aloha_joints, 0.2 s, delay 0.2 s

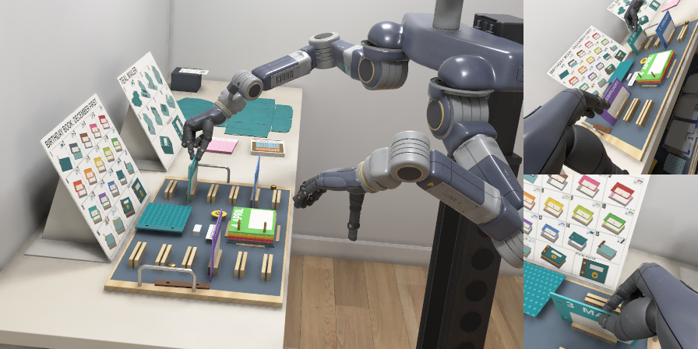R joints 75 87 -105 98 72 -30 59, 542 -292 120, 15 45 -88, 96 -28 2, 0, tips 15 38 125, 16 52 126, 6 43 74, -10 40 66, -21 39 59. L joints 95 59 -63 104 106 -90 -50, 374 327 206, 14 -21 -97, -54 80 -26, 96, tips 15 12 123, 21 -106 124, 4 -106 125, -13 -107 122, -28 -104 102. Torso joints 560. Base. Camera 835 1600 763, -23 -91 -34, -97 22 7
[1.657, 1.027, -1.093, 1.815, 1.855, -1.574, -0.873, 1.00, 0.015, 0.012, 0.123, 0.021, -0.106, 0.124, 0.004, -0.106, 0.125, -0.013, -0.107, 0.122, -0.028, -0.104, 0.102, 1.303, 1.513, -1.838, 1.707, 1.251, -0.523, 1.022, 0.00, 0.015, 0.038, 0.125, 0.016, 0.052, 0.126, 0.006, 0.043, 0.074, -0.010, 0.040, 0.066, -0.021, 0.039, 0.059, 0.560, 0.000, 0.000, 0.000]

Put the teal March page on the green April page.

[1.656, 1.030, -1.092, 1.814, 1.857, -1.574, -0.872, 1.00, 0.015, 0.012, 0.123, 0.021, -0.106, 0.124, 0.004, -0.106, 0.125, -0.013, -0.107, 0.122, -0.028, -0.104, 0.102, 1.225, 1.646, -1.772, 1.670, 1.524, -0.703, 0.988, 0.00, 0.018, 0.063, 0.113, 0.021, 0.027, 0.113, 0.006, 0.043, 0.069, -0.010, 0.040, 0.061, -0.020, 0.039, 0.055, 0.559, 0.000, 0.000, 0.000]
